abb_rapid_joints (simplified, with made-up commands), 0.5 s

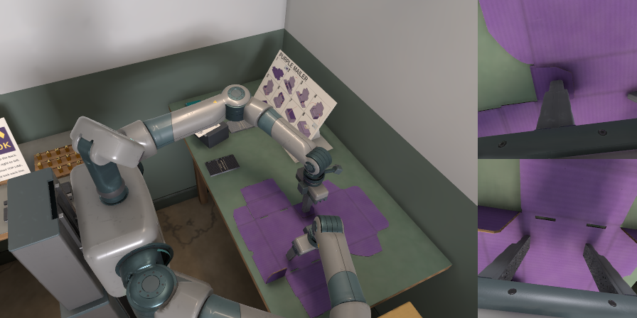R joints 89 46 -97 114 -88 68 -23, 548 -160 17, 0 28 -96, -100 1 0, 95. L joints 94 10 -102 81 96 -80 69, 643 -21 27, 0 0 -100, -1 -100 0, 0. Torso joints 604. Base. Camera 118 -611 1118, 27 62 -74, 91 -41 -1
T_ROB_R: MoveAbsJ [88.8,46.5,-96.8,114.0,-87.7,68.4,-23.3], v10, fine, tool0;
T_ROB_R: g_MoveTo 94.5;
T_ROB_L: MoveAbsJ [94.3,9.6,-102.0,80.6,96.1,-79.8,69.2], v10, fine, tool0;
T_ROB_L: g_MoveTo 0.0;
Set_torso [603.7];
Set_base [0.0,0.0,0.0];

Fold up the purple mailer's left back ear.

T_ROB_R: MoveAbsJ [88.2,46.4,-97.1,113.9,-88.5,67.8,-23.4], v10, fine, tool0;
T_ROB_R: g_MoveTo 94.7;
T_ROB_L: MoveAbsJ [100.8,16.5,-99.5,94.8,100.0,-83.0,75.9], v200, fine, tool0;
Set_torso [601.3];
Set_base [0.0,-0.1,0.0];
